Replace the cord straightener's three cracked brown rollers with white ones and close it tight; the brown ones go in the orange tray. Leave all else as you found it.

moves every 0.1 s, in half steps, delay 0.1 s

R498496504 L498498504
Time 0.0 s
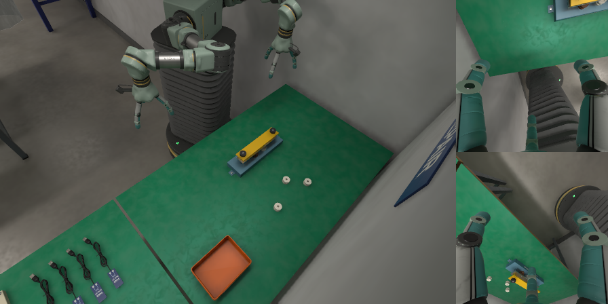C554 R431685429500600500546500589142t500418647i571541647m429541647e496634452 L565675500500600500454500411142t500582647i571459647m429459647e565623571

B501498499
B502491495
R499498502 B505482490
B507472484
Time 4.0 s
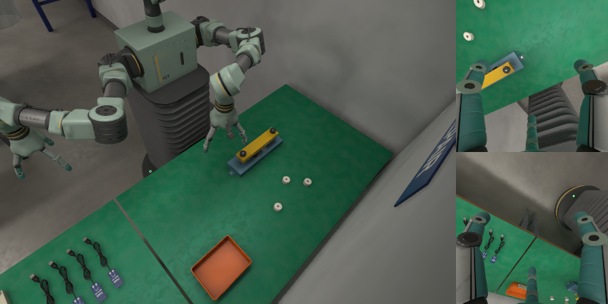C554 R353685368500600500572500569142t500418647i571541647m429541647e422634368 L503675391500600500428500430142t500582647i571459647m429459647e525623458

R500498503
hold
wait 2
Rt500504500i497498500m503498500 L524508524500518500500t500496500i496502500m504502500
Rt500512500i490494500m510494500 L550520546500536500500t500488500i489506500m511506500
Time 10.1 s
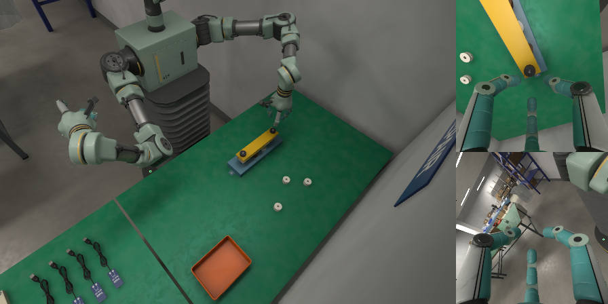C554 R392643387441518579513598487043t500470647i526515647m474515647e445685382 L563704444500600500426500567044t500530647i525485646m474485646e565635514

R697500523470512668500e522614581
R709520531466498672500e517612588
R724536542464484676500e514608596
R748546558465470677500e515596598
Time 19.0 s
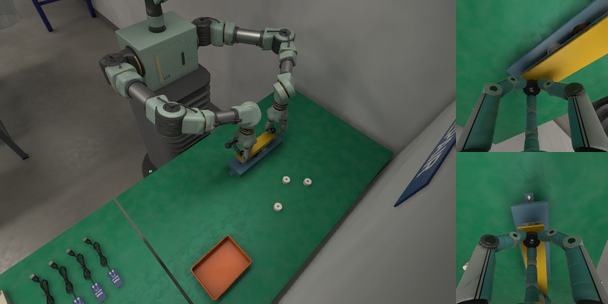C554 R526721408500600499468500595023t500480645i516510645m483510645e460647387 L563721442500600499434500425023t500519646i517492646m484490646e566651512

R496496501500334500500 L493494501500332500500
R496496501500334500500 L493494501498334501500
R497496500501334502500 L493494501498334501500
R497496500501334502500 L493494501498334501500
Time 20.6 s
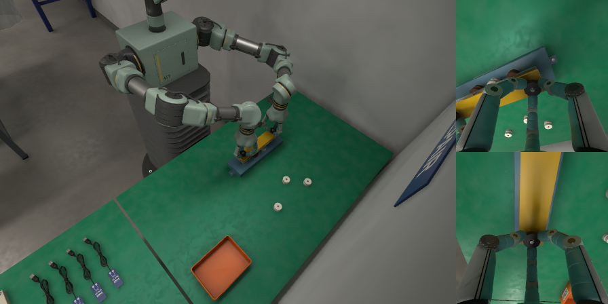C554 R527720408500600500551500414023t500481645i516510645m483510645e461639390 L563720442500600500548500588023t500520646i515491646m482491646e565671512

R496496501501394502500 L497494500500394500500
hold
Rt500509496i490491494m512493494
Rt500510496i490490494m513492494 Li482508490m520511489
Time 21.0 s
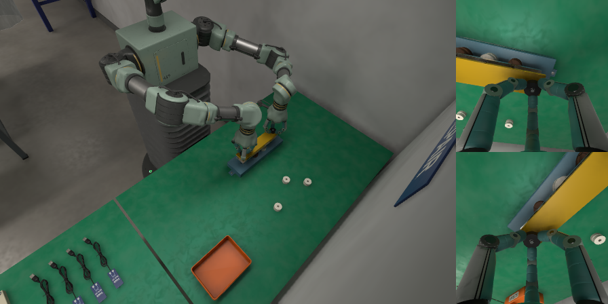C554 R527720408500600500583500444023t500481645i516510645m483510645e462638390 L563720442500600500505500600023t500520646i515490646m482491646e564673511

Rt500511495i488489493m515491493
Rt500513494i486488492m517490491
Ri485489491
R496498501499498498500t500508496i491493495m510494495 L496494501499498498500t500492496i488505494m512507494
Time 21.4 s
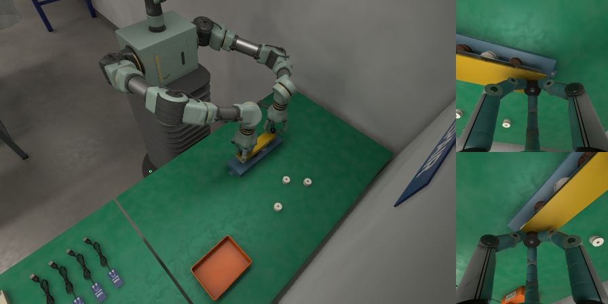C554 R527720408499600500584501445023t500480645i517510645m483510645e462638390 L563720442500600500504500600023t500520646i515490646m482491646e564673511

R496498501499492498500t500501499i498499499m502499499 L496494501499492498500t500499499i498501499m502501499
R496496501499504498500t500499500i501501500m499500500 L496494501500506500500t500501500i501499500m499499500
R496496501500546500500t500497500i502501500m498501500 L496492501500546500500t500502500i502499500m498499500
R496496501500592500500t500496500i503501500m497502500 L497492500500592500500t500503500i503498500m497499500
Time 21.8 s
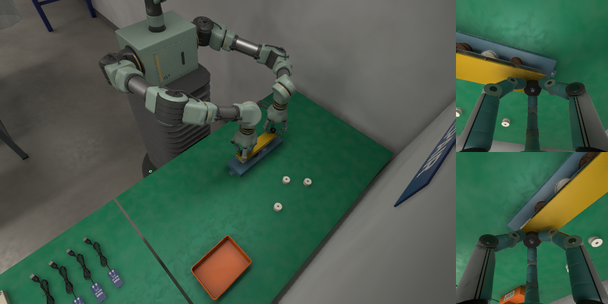C554 R526720408500600499583500444027t500479645i518511645m481511646e462638390 L562720442500600500506500600027t500522646i517490646m480490647e564672512

R496494501500628500500t500495500i504502500m496502500 L497492500500628500500t500506500i506496500m496497500
R497494500500646500500t500495501i505502501m496502501 L497494500502646499500t500506501i506497501m496496500
R497494500499652498500i504502501 L498494501502652499500t500504501i505497501
R497494500499654498500t500498501m498501500 L498494501502654499500m499498500
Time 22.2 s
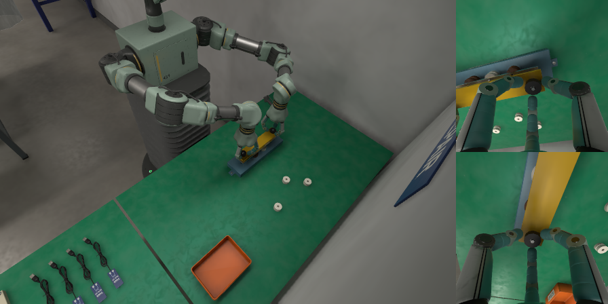C554 R526720408499600500530500404037t500473646i523513646m477513647e462638390 L562719442500600500567500574039t500528647i523486647m476487647e565667512

R496496501499654498500i502501501 L497496503500654500500
R496496501499654498500t500499500 L496496501500654500500i501500500
R496498501502656499500t500499500 L496496501500654500500
R497498500502656499500 L497496500500656500500
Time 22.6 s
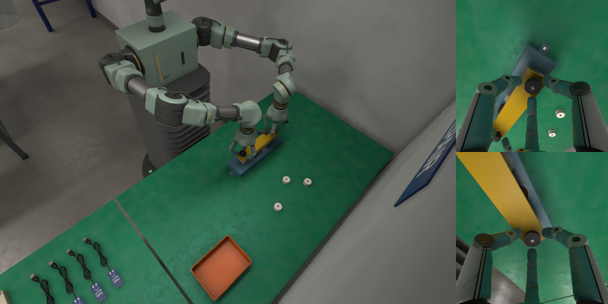C554 R526720408500600499454499411040t500472646i524514647m476514646e461639389 L562719442500600500600500506041t500528647i524486647m475486647e566661513

R497498500500656497500 L497496500500656500500
R497496500499654498500 L497496500500656500500
R497496500499654498500 L497498500500654500500
R496496501500654500500 L497496500500654500500
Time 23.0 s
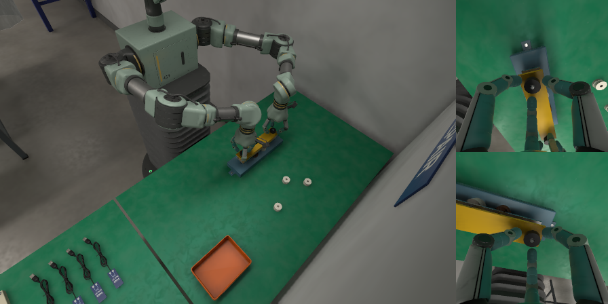C554 R526720408500600500405500470040t500472646i524514647m476514646e461641389 L562719442500600500574500433041t500528647i524486647m475486647e566656512

R496498501500656500500 L497496500499654498500
R496498501500656500500 L496496501499654498500
R497498500500656500500e500524497 L496496501499656498500
R497496500500656500500 L497498503502656499500
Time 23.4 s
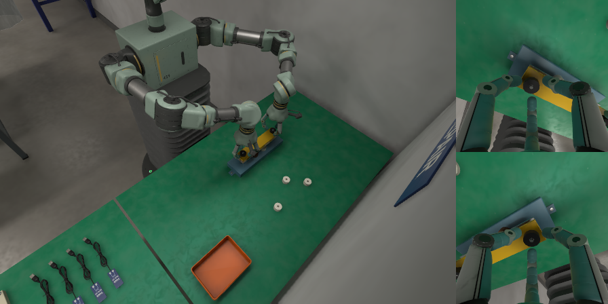C554 R526720408500600500411500546040t500472646i524514647m476514646e461643388 L562719442500600499506499400041t500528647i524486647m475486647e566652512

R497498500500656500500 L497496500502656499500
R496498501500654500500 L497498500502654499500
R497498500499654498500 L497496500500654500500
R497496500499654498500 L498498501500654500500
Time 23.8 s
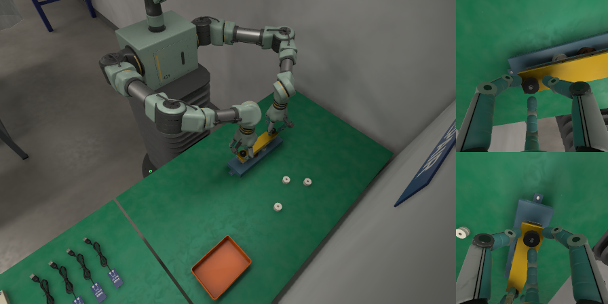C554 R526720408500600500470500595040t500472646i524514647m476514646e460646387 L562719442500600500433500426041t500528647i524486647m475486647e566648511

R497498500499656498500 L498498501500656500500
R496500501500656500500 L496498501500656500500
R496500501500656500500 L497500500500656500500
R496500501500656500500t500504500i495497499m503498500 L497500500500654500500t500495500i495503500m504503500
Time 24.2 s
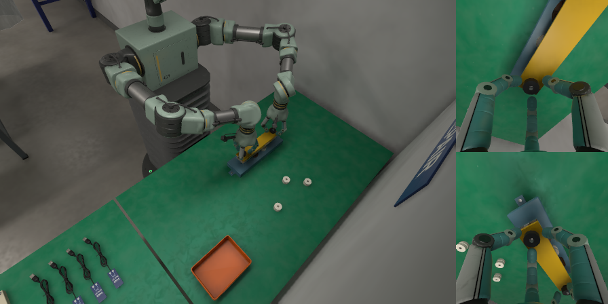C554 R526720408500600500546500589040t500472646i524514647m476514646e460649387 L562719442500600500400500495041t500528647i524486647m475486647e566645511

R497502500500654500500i495497499 L497500500500654500500
R497502500500638500500t500505500i495497500 L497500500500638500500t500495500i495503500m504503500
R497500500499598498500t500504500i496498500m503498500 L496500501502598499500t500495500i496503500m504502500
Rt500504500i497498500m503498500 Lt500499499i498501499m501500499
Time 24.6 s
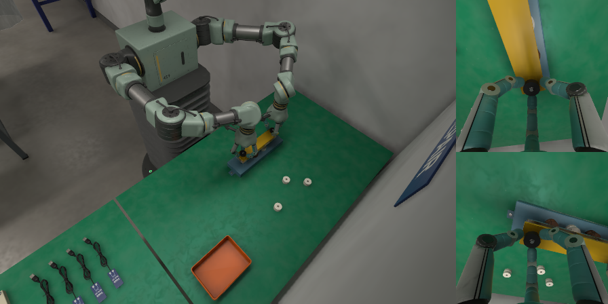C554 R526720408499600500593501536030t500477646i519511647m479512646e460652386 L562720442500600500421500562030t500523647i519489647m480489647e565642510

R496498501499524498500t500504500m503498500 L497496500499524498500t500495498i493504497m507503497
Rt500501500i499500500m501500500 Lt500491496i488507494m512507494
Rt500503498i494497497m505497498 Lt500487495i484509491m517509492
Rt500506497i489494495m509494496
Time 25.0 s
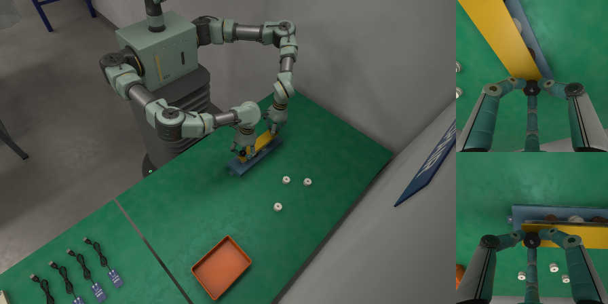C554 R526720408500600499597500526026t500480646i518510646m481511646e460652386 L562720442500600499428500570023t500519645i516491646m481490646e565642510

Rt500508497i487493494m511493495 Li485508492
R497496500t500507497
Rm510494495
Rt500507497
Rm511493494
Rt500508497i488493494
Ri487493494
Rt500508496
Ri487493493m511493494
Rt500509496i486492493m512493494
R497496500500498500500 L497494500500498500500
R496496501500462500500m512492494 L496494501500464500500
R496496501500416500500i485492492m513492493 L496494501500418500500
R497496500500374500500t500510496 L496494501500374500500
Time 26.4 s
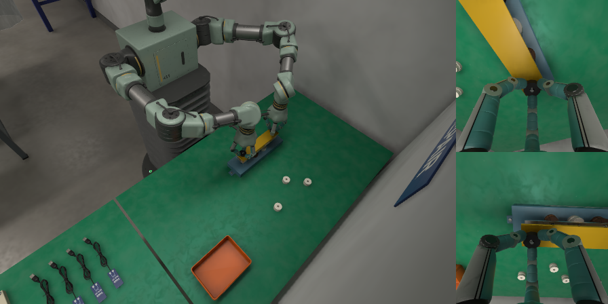C554 R526721408500600500595500532023t500481645i517510646m482510646e460652386 L563720442500600499424500565023t500519645i516491646m482490646e565642510

R497496500500350500500i486491492 L496494501500350500500
R497496500500340500500 L496494501500340500500t500494497i488504495m511507495e503530500
R497494500500336500500 L496494501500336500500t500493497i487504494m512508494
R497496500500336500500 L496494501500334500500t500492496i485505493m513509493
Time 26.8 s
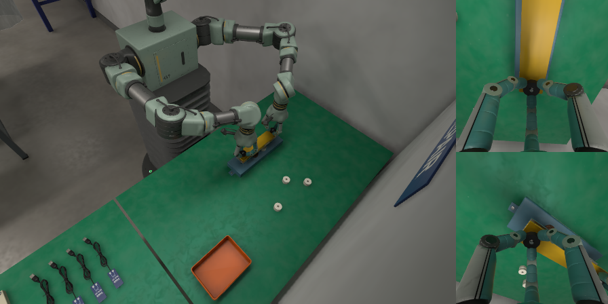C554 R526721408500600499549501587023t500481646i517509646m482510645e460648387 L563720442500600500400500498023t500518645i517491646m482489646e566646511

R497496500501336502500 L496494501500334500500t500491495i483506491m515510492
R497496500500334500500 L497494503498334501500t500491496
R497496500500334500500 L495494504498334501500
R497494503500334500500 L494494502498334501500
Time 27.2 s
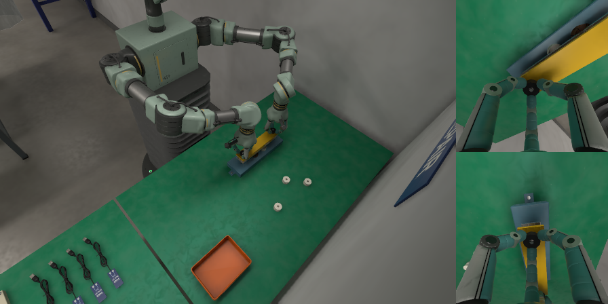C554 R526721408500600500469500595023t500481646i517509646m482510645e460645387 L563720442500600500434500424023t500518645i517491646m483489646e566650512

R497494503500334500500 L494494502500334500500
R497494503500334500500 L493494501500334500500
R497496503501334502500 L493494501500334500500
R497496503500334500500 L491494502498334501500
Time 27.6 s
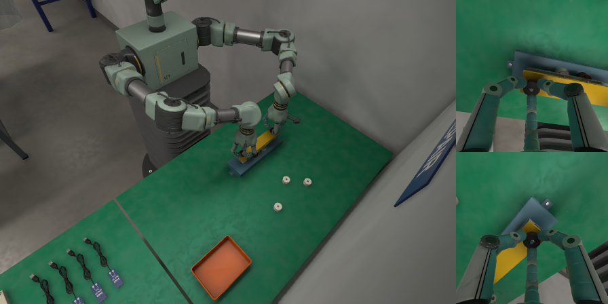C554 R526720408500600499408500540023t500481646i517510646m482510645e461643388 L563720442501600500513500401023t500519645i517491646m483489646e566653512

R497496503501334502500 L491494502498334501500i482505491m514510492
R497496503500334500500 L491494502498334501500
R495494504501334502500i486490492m514493493 L492494499500336503500
R494494502500334500500 L492494499500336503500
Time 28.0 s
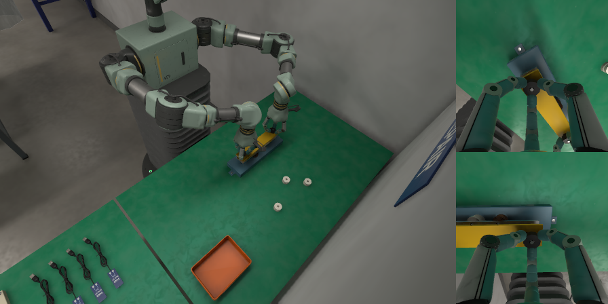C554 R527720408500600499409499459023t500481646i517510646m482510645e461640389 L563720442501600499582499443023t500519646i517492646m483490646e566658513

R494496502501334502500 L492494499498336501500t500489495i482504492m514509493
R494496502500334500500 L492494499500334500500
R496496501501334502500 L493494498500334500500
R496496501501334502500 L493494498500334500500
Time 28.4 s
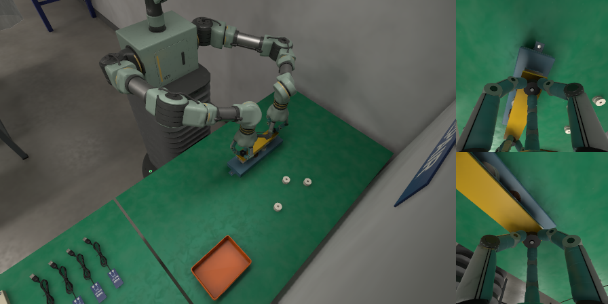C554 R527720408500600499470499405023t500481646i517509646m483511645e461639389 L563720442500600500597500523023t500519646i516491646m482490646e566663513

R496496501501334502500t500508496i488491493m511493494 L495494497498334501500t500491496i486504494m513507494
R496496501500334500500t500504499i495496498m505497498 L495494497498334501500t500496499i494501498m506503498
R496496501500338500500t500499500i501500500m500501500 L495494497498338501500t500501500i501500500m500499500e490546488
R496496501500372500500t500498500i502501500m499501500 L496494498500372500500t500502500i502499500m498499500
